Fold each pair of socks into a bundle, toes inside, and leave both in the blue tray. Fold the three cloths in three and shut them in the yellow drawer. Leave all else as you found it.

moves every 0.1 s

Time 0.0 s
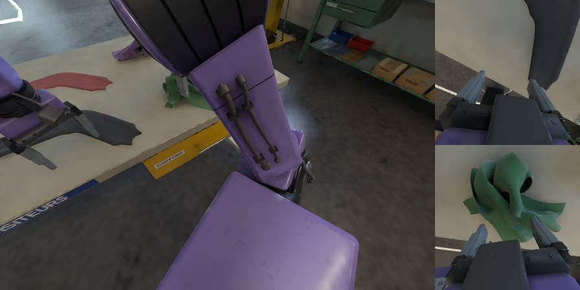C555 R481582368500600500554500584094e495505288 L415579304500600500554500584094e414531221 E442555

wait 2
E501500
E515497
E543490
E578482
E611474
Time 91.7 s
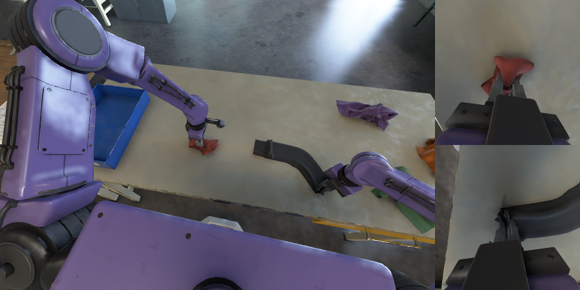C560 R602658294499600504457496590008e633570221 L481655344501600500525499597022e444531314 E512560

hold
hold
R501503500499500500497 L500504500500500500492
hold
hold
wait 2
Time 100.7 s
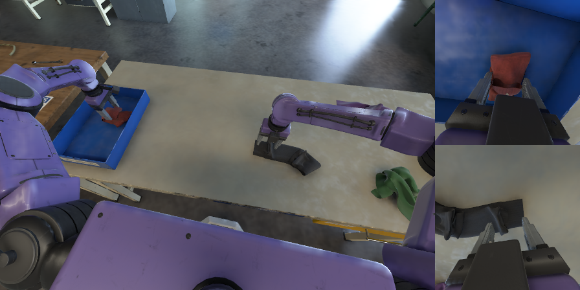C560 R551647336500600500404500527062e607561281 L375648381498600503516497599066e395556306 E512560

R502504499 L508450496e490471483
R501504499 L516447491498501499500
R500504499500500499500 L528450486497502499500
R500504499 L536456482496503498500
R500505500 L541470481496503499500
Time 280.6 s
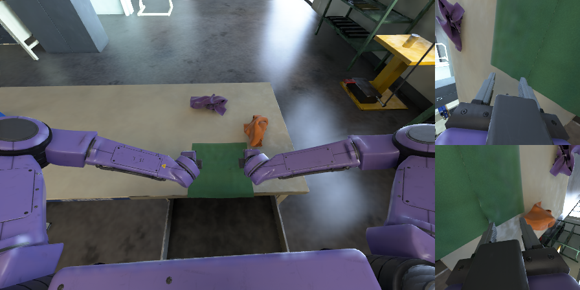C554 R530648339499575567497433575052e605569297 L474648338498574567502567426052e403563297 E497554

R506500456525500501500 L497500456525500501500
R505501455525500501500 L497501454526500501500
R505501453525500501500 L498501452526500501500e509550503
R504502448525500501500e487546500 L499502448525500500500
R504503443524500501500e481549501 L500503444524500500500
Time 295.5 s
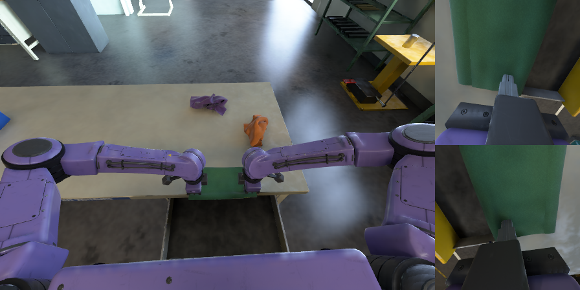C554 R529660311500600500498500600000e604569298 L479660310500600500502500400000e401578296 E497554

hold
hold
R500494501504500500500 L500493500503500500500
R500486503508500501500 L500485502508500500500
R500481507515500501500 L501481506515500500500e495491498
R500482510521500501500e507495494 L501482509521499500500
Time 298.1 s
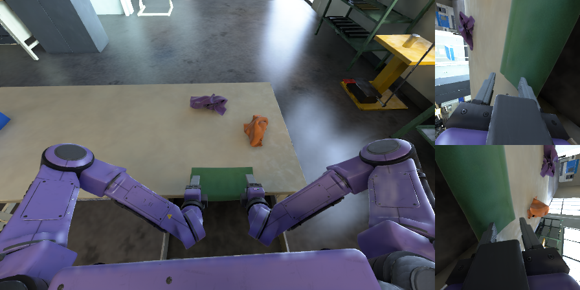C554 R530651314499556583498417556052e601583298 L479651313497556583501583444051e409586298 E497554

R500501467525499501500 L502501467525501500500e508564478
R501504460523499501500 L501504460523501500500
R502511457519500501500 L500511456519501500500
R504518459514500500500 L498518459515500500500
R504524471 L497524471
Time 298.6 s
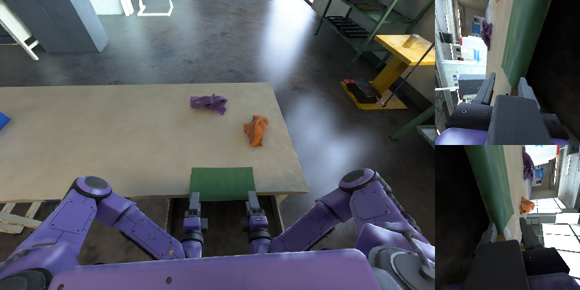C554 R530654300498532595499405532052e599605290 L479654299498532595501595468051e411610288 E497554

R504526483 L497527484504500501500
R503520494 L498520494
R502513498
L499506499499500500500
hold
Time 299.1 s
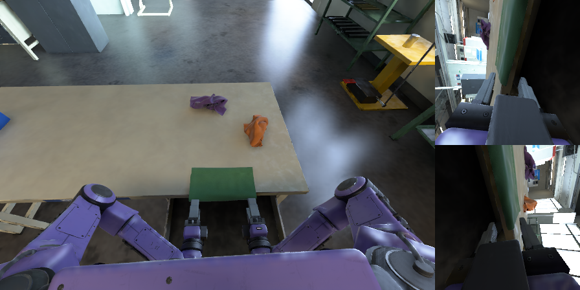C554 R531660297498530595499405530052e597611287 L479660296498530595500595470051e412615284 E497554

hold
hold
R500501507 L500500507
R499501513499500501500e494489514 L499500513
R499501518e492485518 L499500518
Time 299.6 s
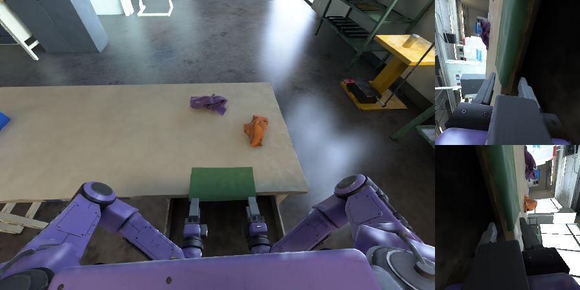C554 R531660299497531595499405531052e597610288 L479660298498530595501595470051e412614285 E497554

R499501520e492484518 L499501520499499500500
R499502520e493485515 L499501520
R500501519 L500501519
R500501514
L500500508
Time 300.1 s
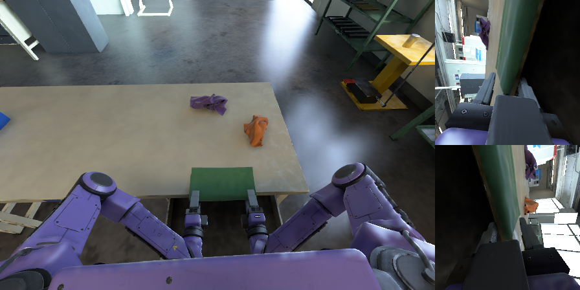C554 R531661306497531595499405531052e594604294 L479661304497531595501595469051e414609290 E497554

hold
hold
hold
L500500500
R500500500500500500492 L500500500500500500492
hold
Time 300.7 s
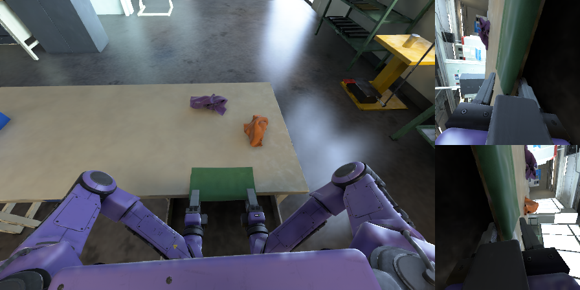C554 R531661306497531595499405531043e594604294 L478661305497531595501595469044e414608290 E497554

R500500500500500500492 L500500500500500500492
hold
R500500500500500500492 L500500500500500500492
hold
R500500500500500500492 L500500500500500500492
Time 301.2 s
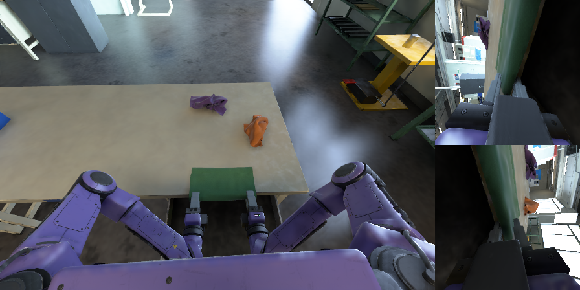C554 R531661306497531595499405531027e594604294 L478661305497531595501595469028e414608290 E497554

hold
R500500500500500500492 L500500500500500500492
hold
R500500500500500500494 L500500500500500500494
hold
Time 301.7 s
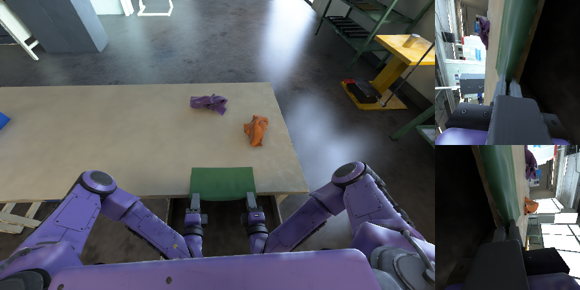C554 R531661306497531595499405531012e594604294 L478661305497531595501595469011e414608290 E497554

hold
hold
R500500500500500500495 L500500500500500500496
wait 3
R500494500499500500500 L500495500499500500500
R500488501498501500500 L500489500498500500500
R500481503494502499500 L500481503494499500500
R500476506490503498500 L499476505490498500500
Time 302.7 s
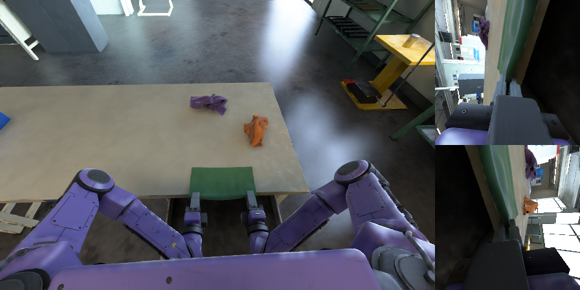C554 R531657307498534594499406534011e595602295 L478657305497535594501594465010e413606291 E497554

R500474511486504497500 L499473511486497501500
R499473516484505497500 L499474516483496502500
R499475520482505496500 L500475521482495503500
R499476522481505496500 L500476522481495503500
R499478522479504497500 L500477522480495502500
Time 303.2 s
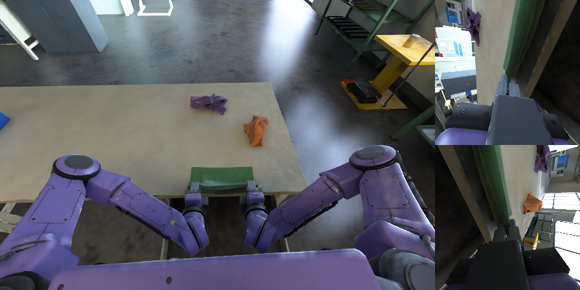C554 R531648313506554584498416554011e599589298 L478648312490554583501584446005e409595295 E497554

R499479521479504498500 L500479520479496501500
R498480518478502499500 L500480518478498500500
R499481517477501499500 L501482517477499500500
R498482516476500499500 L501482516476500499500
R499483515476500500500e513474492 L501483515476500499500
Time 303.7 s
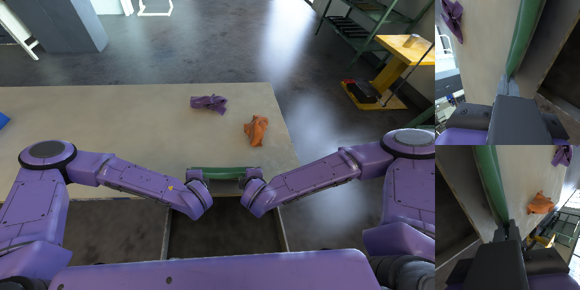C554 R531641320510576564498436577011e603574298 L478641319487576563502564423005e405582297 E497554

R499483511476500500500e512479492 L500483511476500499500e491484496
R499483507476500501500 L500483507476500499500e491485497
R500482503477500501500 L500482503477501497500
R500481500477499503500 L500482500477501496500
R500480497477499503500 L500481497477501495500
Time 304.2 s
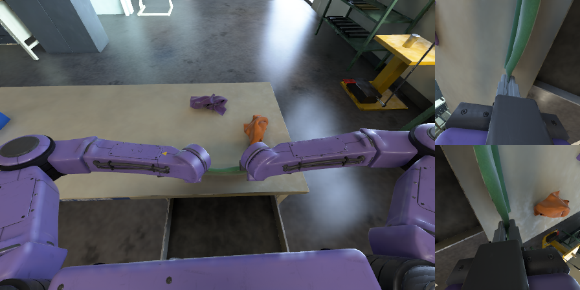C554 R531634323509592538498462593011e607566295 L478634321490592537502538407004e401575295 E497554

R500480496476499504500 L500481496477501495500
R499482495477499504500 L500482495477501495500e494492497
R499484493478499504500 L501484493478501495500e496496498
R499487484481499504500 L501486484481501495500
R500489474485499504500 L501489474485501495500
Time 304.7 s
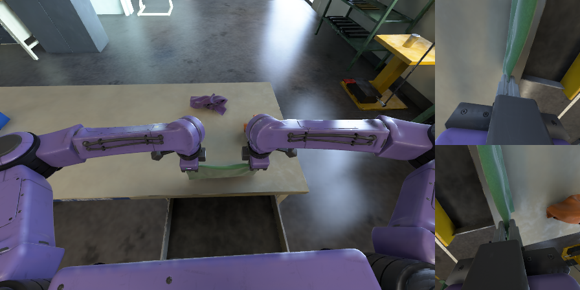C554 R531628320504599512498488599011e609562293 L478628319496599512503512401004e398572294 E497554

R501492465488500504500 L501492465489500496500
R501495461491500503500e511500490 L501495460492500497500e491499493
R501499462e509502492 L501499462494500498500
R501503466 L501503467
R501505473 L500506474
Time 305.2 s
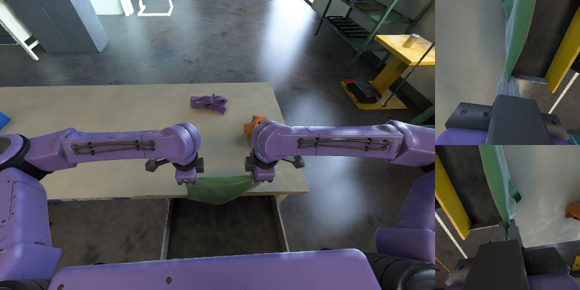C554 R531627306500600501498499600011e612562290 L479627305500600501502501400004e395571292 E497554

R501505480 L500506480
R500504487 L500504487
hold
R500501497
hold
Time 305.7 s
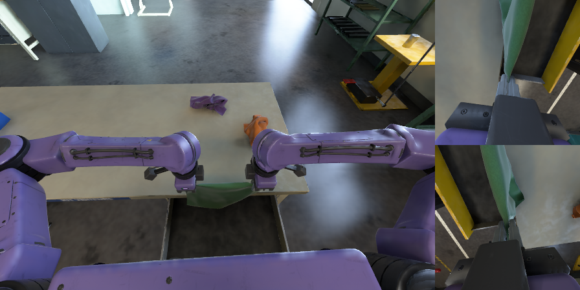C554 R531628302500600500498500600011e613563289 L479628300500600500502500400004e395572292 E497554

hold
hold
hold
hold
hold
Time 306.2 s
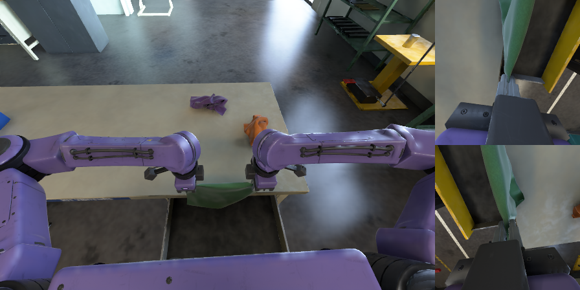C554 R531628302500600500498500600011e613562289 L479628300500600500502500400004e395572292 E497554

hold
hold
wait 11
R500500501 L500500501
R500500503 L500500502 B498500500
R500500505 L500500505 B495500500
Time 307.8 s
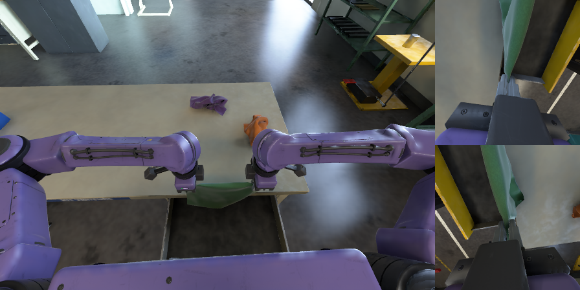C554 R531628302500600500498500600011e613562289 L479628300500600500502500400004e395572292 E497554

R499500507 L500500507 B493500500
R499499509 L499500509 B491500500
R499500513 L499500512 B489500500
R499500516 L499500515 B488500500
R499500517 L499499517 B487500500
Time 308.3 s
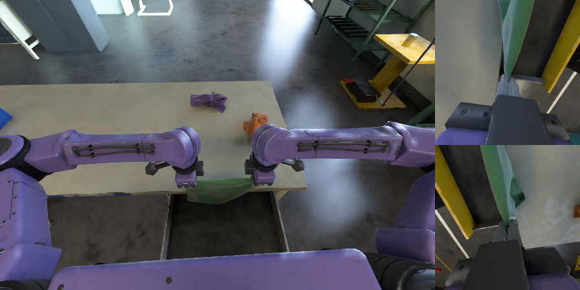C554 R531628305500600500498500600011e612562289 L478629304500600500502500400004e395572291 E497554

R499500519 L499499519e501503501 B485500500
R499500520 L499500521e504505502 B484500500
R499499521e495504505 L499500521 B483500500
R499499522 L499500522 B483500500
R499500523 L499500523 B483500500
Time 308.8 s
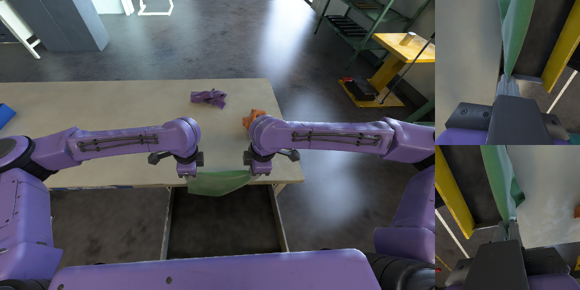C554 R530628314500600500498500600011e611563292 L478629312500600500502500400004e396573293 E497554

R499500523 L499500522 B483500499
R499500523 L499500522 B483500499
R499500521 L498500521 B484500500
R499499520 L498499520 B485500500
R499500519 L499500520 B487500500
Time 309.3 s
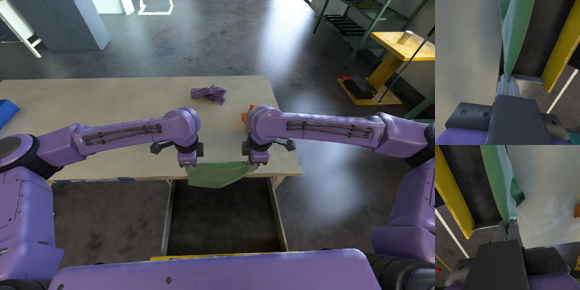C554 R530628322500600500498500600011e608563294 L477629321500600500502500400004e398573294 E497554

R499500518 L499500518e503504502 B488500500
R499500516 L499500516 B489500500
R499500513 L499500513 B491500500
R499499510 L499499510 B493500500
R499500508 L500500508 B495500500
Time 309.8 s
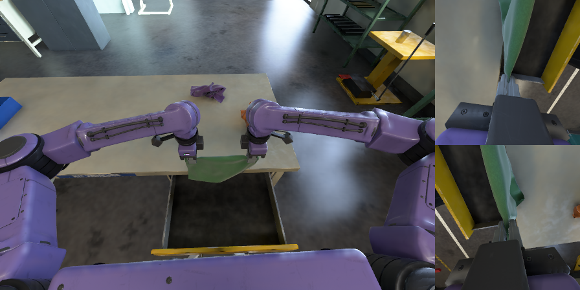C554 R530628327500600500498500600011e606563296 L477628326500600500502500400004e399574295 E497554

R500500506
hold
hold
L500500501
hold
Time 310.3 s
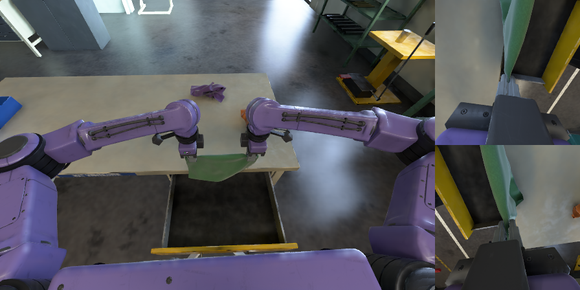C554 R530628329500600500498500600011e606563296 L477628328500600500502500400004e400574295 E497554

hold
hold
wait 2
R500500499 L500500499
R501501495502500500500 L501501495502500500500
R502502490505500500500 L502502489505500500500
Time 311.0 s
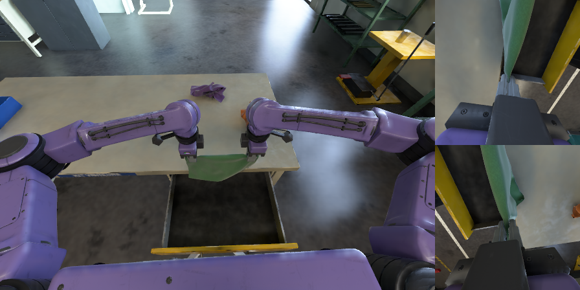C554 R530628329500600501498499600011e606563296 L477629327500600501502501400004e400574295 E497554

R503505484509500500500 L502504484509500500500
R503508480512500500500 L503507480513500501500
R502513481515499501500 L502512482515500501500
R502517485516499501500 L501517485517500501500e492510494
R501523490517500501500 L500523490517500500500e495516494
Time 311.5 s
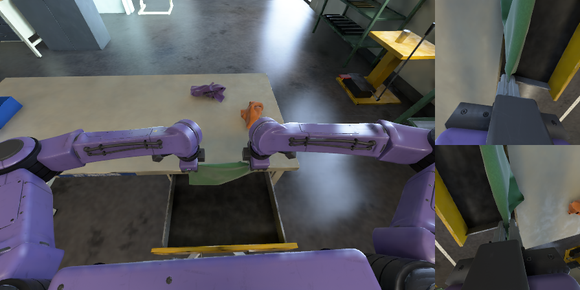C554 R531633323500598518497482598011e611564292 L478633321499598518502518402004e397575293 E497554

R500527493518500501500 L500527493517500500500e495520494
R499530495518500501500 L500530495517500500500e498521495
R499530497518500501500 L501530497517500500500e499523495
R500529498517500501500 L501529498517500500500
R500529499516500500500e499522501 L501529499517500500500
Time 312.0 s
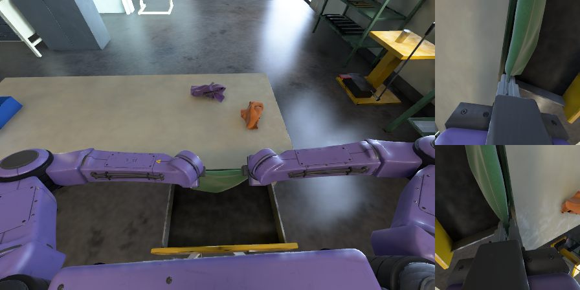C554 R531644321499592540498460592011e612571291 L478644320499592540502540408004e396582291 E497554

R500527499515499500500e499523500 L500527500516500500500
R499525500514500500500 L500525500514500500500
R499520500512500501500 L500520500512500500500
R499516500509500501500 L500516500509500500495
L500510500
